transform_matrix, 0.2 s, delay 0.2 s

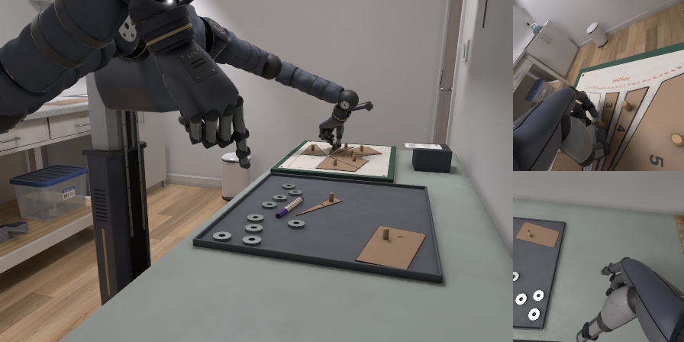R 426 -456 255, -26 48 -84, 88 -23 -41, 72, tips 15 -12 123, 15 106 124, 6 44 75, -10 40 66, -21 39 60. L 390 645 30, -3 2 -100, 64 -77 -4, 11, tips 17 -29 107, 17 -65 108, 6 -43 74, -10 -40 66, -21 -39 59. Base. Camera 687 -977 363, -34 90 -26, 94 35 0
right matrix: 0.389 0.883 -0.263 0.426 0.848 -0.231 0.477 -0.456 0.360 -0.409 -0.839 0.255; gripper: 0.072; thumb: 0.015 -0.012 0.123; index: 0.015 0.106 0.124; middle: 0.006 0.044 0.075; ring: -0.010 0.040 0.066; little: -0.021 0.039 0.060
left matrix: 0.767 0.641 -0.034 0.390 0.642 -0.767 0.021 0.645 -0.013 -0.038 -0.999 0.030; gripper: 0.011; thumb: 0.017 -0.029 0.107; index: 0.017 -0.065 0.108; middle: 0.006 -0.043 0.074; ring: -0.010 -0.040 0.066; little: -0.021 -0.039 0.059
base: 0.000 0.000 0.000

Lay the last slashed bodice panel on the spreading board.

right matrix: 0.389 0.883 -0.263 0.426 0.848 -0.231 0.477 -0.456 0.361 -0.408 -0.839 0.255; middle: 0.006 0.043 0.075
left matrix: 0.816 0.577 0.000 0.398 0.577 -0.816 -0.003 0.620 -0.002 0.002 -1.000 0.053; thumb: 0.017 -0.028 0.107; index: 0.017 -0.066 0.108; little: -0.022 -0.040 0.059
